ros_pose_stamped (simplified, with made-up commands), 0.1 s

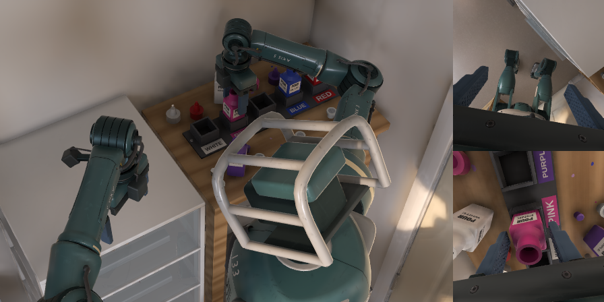R 370 -459 80, -2 0 -100, -85 52 1, 56. L 348 58 274, 0 0 -100, 0 -100 0, 110. Base. Camera -120 653 1336, 27 -59 -77, -89 -45 3
right_pose: {position: {x: 0.3699, y: -0.4585, z: 0.0800}, orientation: {x: 0.489, y: -0.872, z: -0.005, w: 0.007}}
right_gripper: {position: 0.0563}
left_pose: {position: {x: 0.3476, y: 0.0578, z: 0.2741}, orientation: {x: 1.000, y: 0.000, z: 0.000, w: 0.000}}
left_gripper: {position: 0.1100}
base: {forward: 0.0000, left: 0.0000, turn_left: 0.000}

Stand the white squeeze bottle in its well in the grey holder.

right_pose: {position: {x: 0.3698, y: -0.4585, z: 0.1020}, orientation: {x: 0.505, y: -0.863, z: -0.001, w: 0.004}}
left_pose: {position: {x: 0.3476, y: 0.0579, z: 0.2741}, orientation: {x: 1.000, y: 0.000, z: 0.000, w: 0.000}}
base: {forward: -0.0002, left: 0.0001, turn_left: 0.000}
